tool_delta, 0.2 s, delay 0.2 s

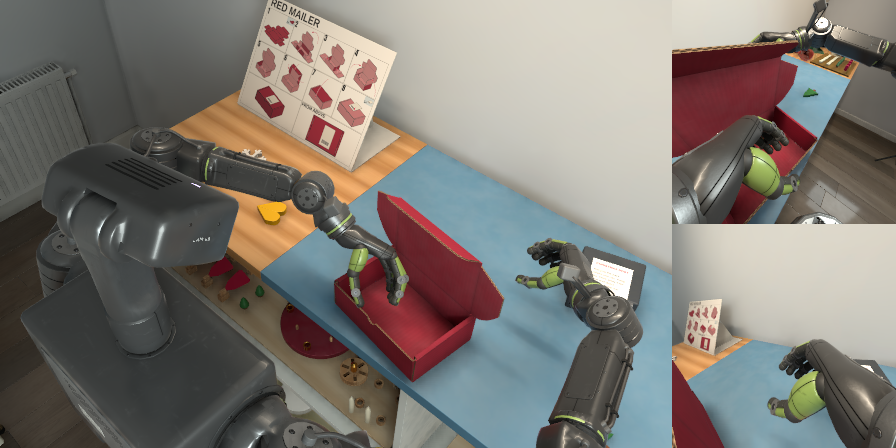R 348 879 752, -56 65 52, 50 -23 83, 45, tips 15 17 125, 21 77 126, 4 77 125, -13 77 122, -28 79 109. L 73 913 703, 4 72 -69, -99 -8 -14, 46, tips 15 -16 124, 21 -78 125, 4 -77 125, -12 -78 121, -28 -80 109. Base. Camera 1893, 0 72 70, 100 0 0

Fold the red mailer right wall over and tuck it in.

R500500500500500500501t501500500i500500500m500500500r500500500l500500500 L521486523511515482499t500500500i500500500m500501500r499500500l500500500 B500500500
